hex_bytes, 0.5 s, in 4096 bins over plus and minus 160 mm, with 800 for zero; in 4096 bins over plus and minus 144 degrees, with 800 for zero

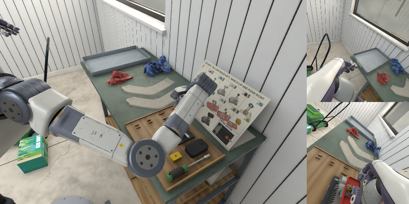R 116 544 633, -2 100 7, -38 -7 92, 7, tips 18 31 106, 18 63 108, 6 44 71, -10 41 64, -21 39 58. L -706 302 927, 76 64 8, 19 -11 -98, 96, tips 15 12 123, 21 -106 124, 4 -106 125, -13 -107 122, -28 -104 102. Camera 739, 0 63 78, 100 0 0

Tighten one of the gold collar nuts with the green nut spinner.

8068027F6800800800D7980279F8787FC8888887FA8188CC8017FF814800800800800800800800800800000800800800800800800800800800800800800800800800
